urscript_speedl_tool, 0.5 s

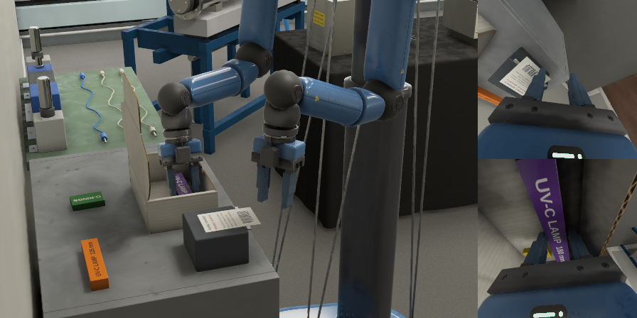R -142 778 1546, 8 96 -26, 96 0 29, 43. L 60 682 1327, -8 99 -12, 84 0 -54, 45. Base. Camera 1701, -1 41 91, 100 2 0

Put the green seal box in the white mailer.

speedl(in_tool([-0.036, -0.001, -0.124, 0.00, 0.00, 0.00]), a=5) # right
rq_move(138) # right
speedl(in_tool([0.000, 0.000, 0.000, 0.00, 0.00, 0.00]), a=5) # left
rq_move(133) # left
set_base([0.000, 0.000, 0.000])
